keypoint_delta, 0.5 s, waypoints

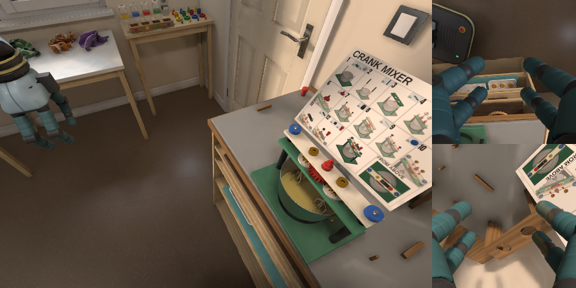R 466 315 198, 13 99 -4, 34 -1 94, 63, tips 19 -40 131, 19 40 131, -19 40 131, -19 -40 131. L -323 307 290, 0 100 0, -34 0 94, 38, tips 19 27 131, 19 -27 131, -19 -27 131, -19 27 131. Base. Head 0 50. Camera 1432, 0 77 64, 100 0 0

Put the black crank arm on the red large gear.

R626524488454501512513500487t500500500i500501500m500500500r500499500 L500500500501500496498500505i500500500m500501499r500500500 B500500501
